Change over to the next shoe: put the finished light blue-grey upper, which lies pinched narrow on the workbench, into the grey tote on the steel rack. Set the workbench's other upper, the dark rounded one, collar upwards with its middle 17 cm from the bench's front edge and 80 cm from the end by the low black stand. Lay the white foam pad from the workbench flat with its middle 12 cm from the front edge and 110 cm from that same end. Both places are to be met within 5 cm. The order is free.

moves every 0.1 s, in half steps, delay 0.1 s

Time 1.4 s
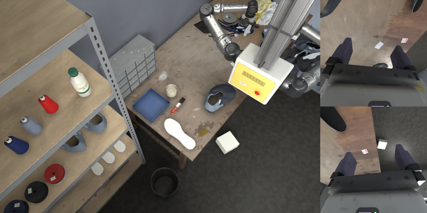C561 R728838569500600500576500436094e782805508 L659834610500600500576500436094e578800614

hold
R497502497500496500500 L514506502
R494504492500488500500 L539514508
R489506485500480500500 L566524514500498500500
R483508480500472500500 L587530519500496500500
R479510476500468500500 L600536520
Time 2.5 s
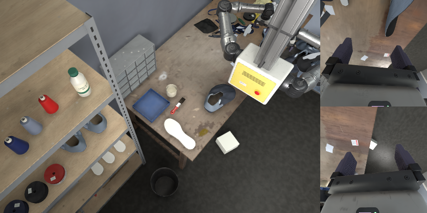C561 R721842560500600500596500472094e783808508 L696848618500600500579500438094e611801622

R475512474499464501500 L595554520500496500500
R477512474499464501500 L582566517501496499500
R477514474500466500500 L557568511
R476512473500466500500 L530560505501498499500
R475512474500466500500 L510540504
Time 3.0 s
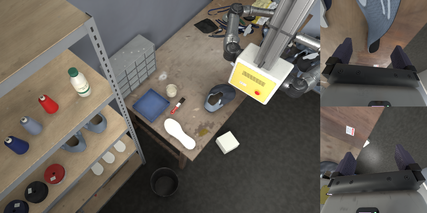C561 R715846553500600500600500504094e782810509 L716863622500600500580500440094e634808621

R478510477500466500500
R482508481500472500500
R488506486500480500500
R494504492500490500500 L500500500
R497502497
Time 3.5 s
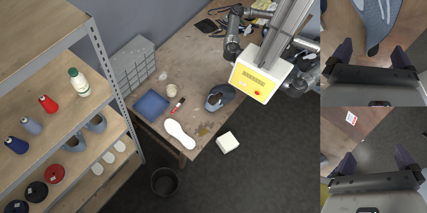C561 R710848548500600500596500529094e781812510 L717866622500600500581500441094e635810621

hold
hold
L501504501
L506522508
L511542515
L511558518
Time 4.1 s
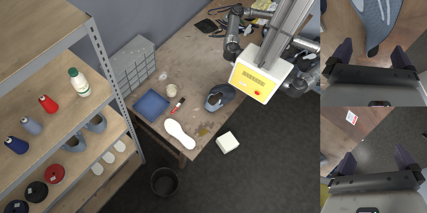C561 R710848548500600500596500529094e781812510 L717868623500600500581500441094e636811621

L511564515e520528496
Re500498500 L506562511
L505554507
L503548503
L500548500
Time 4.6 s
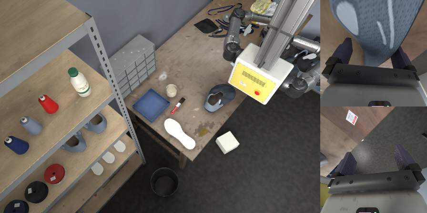C561 R710847548500600500596500529094e781812510 L719883626500600500581500441094e640818620

L500526500
hold
hold
L500498500500500500460
L500498500500500500460
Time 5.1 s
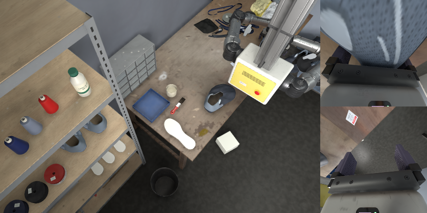C561 R710848548500600500596500529094e781812510 L719890626500600500581500441094e641821620

L500500500500500500460
hold
L500500500
L500500500500500500460
L500500500500500500460
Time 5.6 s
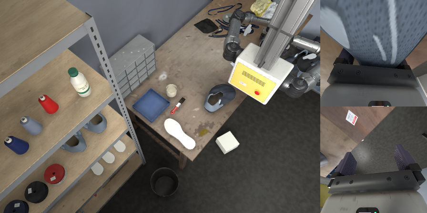C561 R710848548500600500596500529094e781812510 L719889626500600500581500441072e641821620

L500500500500500500490
L500500500500500500490
L500500500500500500490
L500500500500500500490
L500500500500500500490
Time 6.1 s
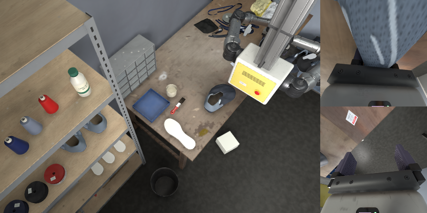C561 R710848548500600500596500529094e781812510 L719889626500600500581500441037e641821620

L500500500500500500490
L500500500500500500490
L500500500500500500490
L500500500500500500490
L500500500500500500490
L500500500500500500490
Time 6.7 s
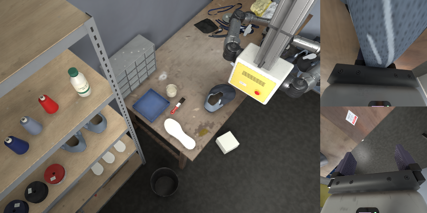C561 R710848548500600500596500529094e781812510 L719889626500600500581500441028e641821620

L500500500500500500490
L500500500500500500491
L500500500500500500494
hold
hold
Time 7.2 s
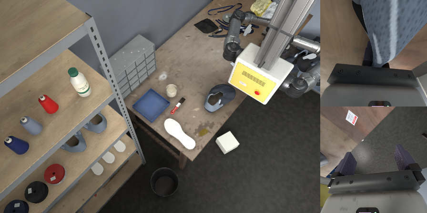C561 R710848548500600500596500529094e781812510 L719889626500600500581500441007e641821620

hold
L500500497500500500497
hold
L500500500
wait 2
L500500500500500500505
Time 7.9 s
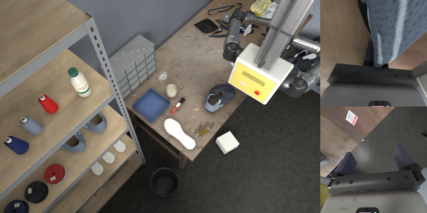C561 R710848548500600500596500529094e781812510 L719889626500600500581500441006e641821620

R500494500 L500496500
R500484500e500482500 L500484500e500488500
R500470500e500468500 L500470500e500474500
R500460500e500458500 L500458500e500462500
R500452500e500454500 L500452500e500454500
R500444500e500448500 L500444500e500448500
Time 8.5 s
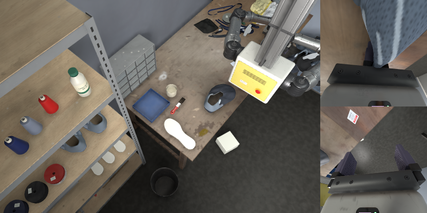C561 R710842548500600500596500529094e781806510 L719884626500600501581500441006e640817620

R500446500e500448500 L500448500e500450500
R500450500e500450500 L501450501e500452500
R500454500e500454500 L500454500e500454500
R500452500e500454500 L500450500e500452500
R500454500e500454500 L500452500e500452500
